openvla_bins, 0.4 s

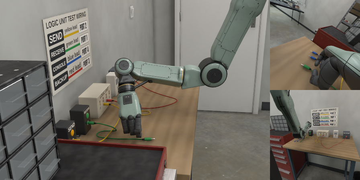R 16 168 1191, 20 93 32, -3 33 -94, 5, tips 22 39 128, 24 74 131, 8 52 89, -13 48 79. Base. Camera 1438, -4 -94 -33

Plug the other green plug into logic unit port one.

144 142 131 128 128 128 11 128 128 128 128 128 128 128 128 128 128 128 128 128 128 128
